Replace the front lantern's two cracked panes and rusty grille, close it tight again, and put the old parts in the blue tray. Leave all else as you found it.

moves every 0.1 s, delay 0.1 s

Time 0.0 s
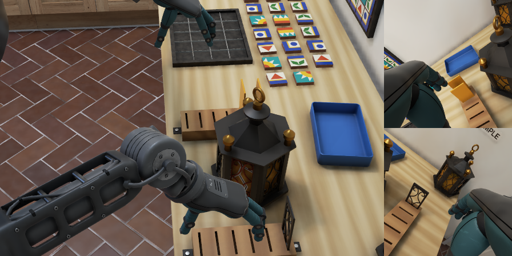C543 R514678379499600500599501510096t515488623i521606624m504606625r487607622e415627324 L497665497499600500401499490096t515512623i521394624m504394625r487393622e446636579

hold
R500499500 L500499500
R500495500e500495500 L500495500e500496500
R500491500e500490500 L500491500e500490500
R500486500e500486500 L500487500e500486500
R500483500e500483500 L500483500e500483500
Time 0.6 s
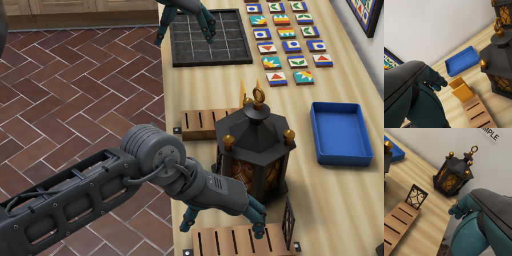C543 R514675379499600500599501510096t515488623i521606624m504606625r487607622e415624324 L496662496499600500401499490096t515512623i521394624m504394625r487393622e446632579

R500479500e500480500 L500478500e500480500
R500475500e500478500 L500475500e501477500
R500475500e500478500 L500475500e501478500
R500478500e500479500 L500478500e500479500
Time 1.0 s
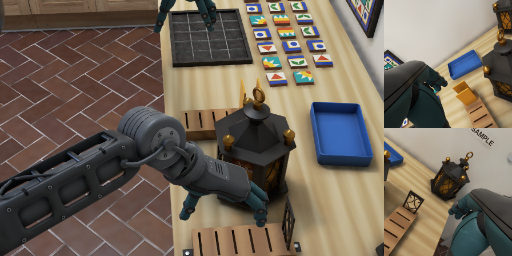C543 R514665379499600500599501510096t515488623i521606624m504606625r487607622e415615324 L496652497499600500401499490096t515512623i521394624m504394625r487393622e447623579

R500478500e500479500 L500479500e500479500
R500480500e500479500 L500481500e500480500
R500481500e500480500 L500480500e500480500
R500480499e500480500 L500479500e500479500
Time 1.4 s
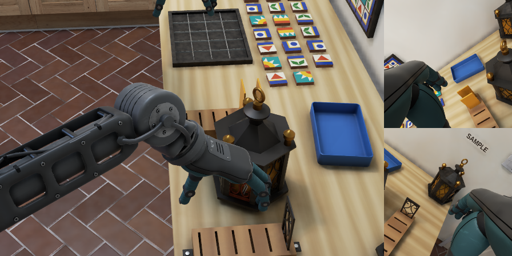C543 R514657379499600500599501510096t515488623i521606624m504606625r487607622e415608324 L497644497499600500401499490096t515512623i521394624m504394625r487393622e447616579

R500480500e500480500 L500479500e500479500
R500479500e500479500 L500479500e500480500
R500479500e500479500 L500480500e500480500
R500481500e500480500 L500481500e500480500
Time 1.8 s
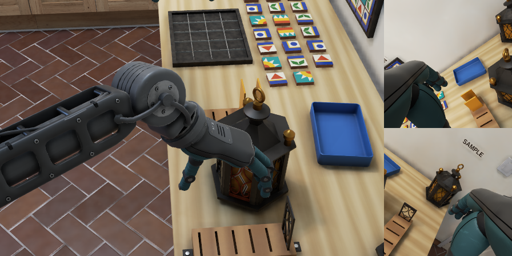C543 R514648379499600500599501510096t515488623i521606624m504606625r487607622e415599324 L496635497499600500401499489096t515512623i521394624m504394625r487393622e447607579

R500482500e500481500 L500482500e500481500
R500481500e500481500 L500481500e500481500
R500481500e500481500 L500481500e500481500
R500481500e500481500 L500481500e500481500
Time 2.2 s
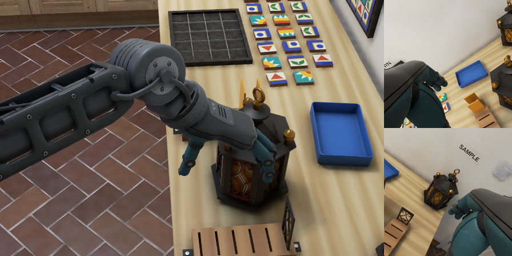C543 R514639379499600500599501510096t515488623i521606624m504606625r487607622e415590324 L496626497499600500401499490096t515512623i521394624m504394625r487393622e447598579

R500482500e500481500 L500482500e500481500
R500481500e500481500 L500481500e500481500
R500481500e500481500 L500481500e500481500
R500481500e500481500 L500481500e500481500
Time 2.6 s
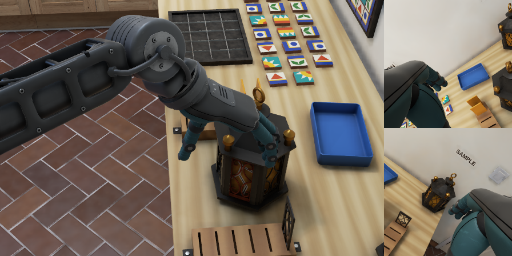C543 R514631379499600500599501510096t515488623i521606624m504606625r487607622e415582324 L496618497499600500401499490096t515512623i521394624m504394625r487393622e447590579

R500481500e500481500 L500481500e500481500
R500481500e500481500 L500481500e500481500
R500481500e500481500 L500481500e500481500
R500481500e500481500 L500482500e500481500
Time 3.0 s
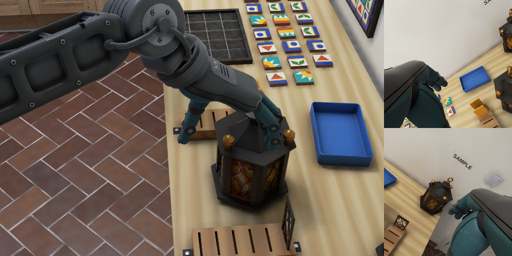C543 R514623379499600500599501510096t515488623i521606624m504606625r487607622e415574324 L496610497499600500401499490096t515512623i521394624m504394625r487393622e447582579

R500482500e500482500 L500482500e500482500
R500482500e500482500 L500482500e500482500
R500483500e500482500 L500483500e499482500
R500486500e500482501 L500486500e498482500
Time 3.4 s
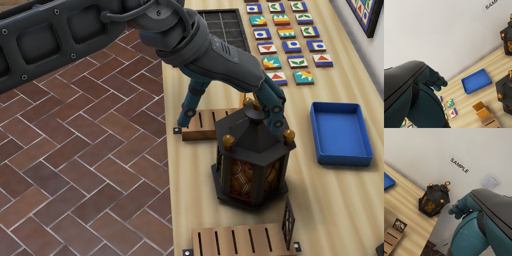C543 R514615379499600500599501510096t515488623i521606624m504606625r487607622e415566324 L496602497499600500401499490096t515512623i521394624m504394625r487393622e447574579

R500490500e500486500 L500490500e498486500
R500495500 L500495500
hold
hold
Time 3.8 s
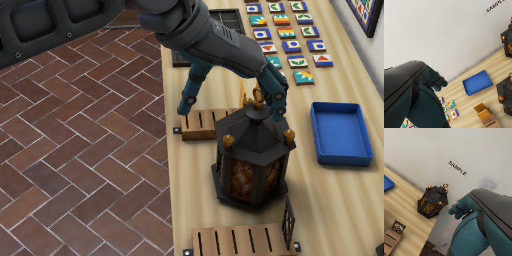C543 R514611379499600500599501510096t515488623i521606624m504606625r487607622e415560324 L496598497499600500401499490096t515512623i521394624m504394625r487393622e446568579

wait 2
R500499500 L500499500
R500500500
R499503500
R498509501501499500500
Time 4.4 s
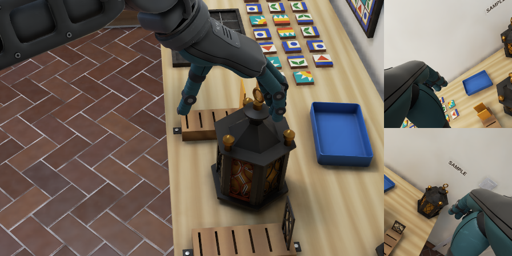C543 R514610379499600500599501510096t515488623i521606624m504606625r487607622e415560324 L497597497499600500401499490096t515512623i521394624m504394625r487393622e446568579

R497516503501498500500e494516503
R495523504501497500500e491523505
R492529505502497500500e488526507
R489535506502496500500e484529509
